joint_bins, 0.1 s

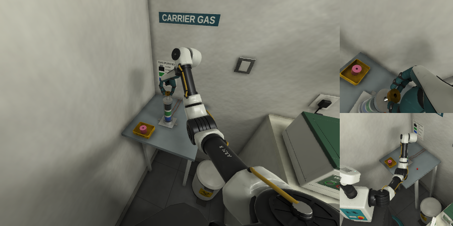R joints 61 16 75 39 -106 -33, 625 -280 238, 0 1 -100, 75 67 0, 24, tips 15 26 124, 25 64 126, 6 66 125, -10 42 56, -22 42 51. Torso joints 360. Base. Head -25 40. Camera 84 -39 618, 67 -32 -67, -42 -91 1

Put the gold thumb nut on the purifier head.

128 128 128 128 128 128 24 128 128 128 128 128 128 128 128 128 128 128 128 128 128 128 128 128 128 128 128 128
